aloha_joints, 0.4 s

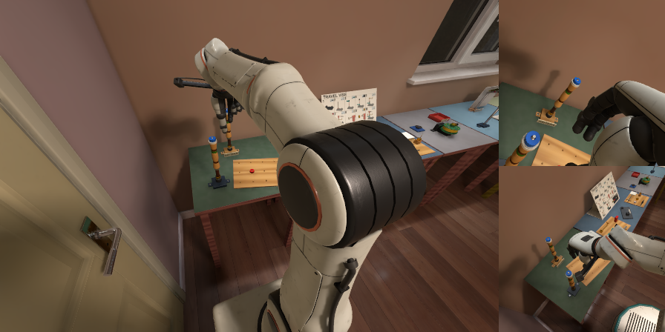R joints -4 2 93 -38 58 21, 669 -7 364, 7 -2 -100, 92 -39 7, 47, tips 21 33 177, 34 100 178, 9 100 178, -14 56 92, -30 56 84. Torso joints 425. Camera 20 128 738, 70 -25 -67, -34 -94 0
[-0.069, 0.029, 1.619, -0.670, 1.018, 0.364, 0.34, 0.021, 0.033, 0.177, 0.034, 0.100, 0.178, 0.009, 0.100, 0.178, -0.014, 0.056, 0.092, -0.030, 0.056, 0.084, 0.425]

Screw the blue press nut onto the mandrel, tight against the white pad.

[-0.068, 0.027, 1.619, -0.674, 1.024, 0.360, 0.34, 0.021, 0.033, 0.177, 0.034, 0.101, 0.177, 0.009, 0.101, 0.178, -0.014, 0.057, 0.094, -0.030, 0.056, 0.084, 0.425]
